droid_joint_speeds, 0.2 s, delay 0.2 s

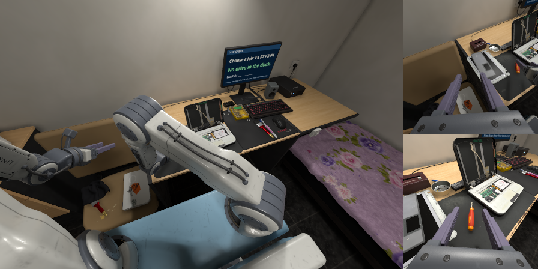R joints -43 62 109 -88 58 -11, 713 -63 102, 62 -59 -52, -69 -72 0, 55. L joints 28 25 137 112 43 21, 712 244 252, 71 -33 -62, -42 -91 0, 45. Torso joints 737. Camera 234 -27 726, 62 -23 -75, -34 -94 0

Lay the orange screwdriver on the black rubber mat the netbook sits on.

[0.01, -0.03, 0.02, 0.01, -0.03, -0.01, 0.31, 0.00, 0.00, 0.00, 0.00, 0.00, 0.00, 0.44, 0.000]
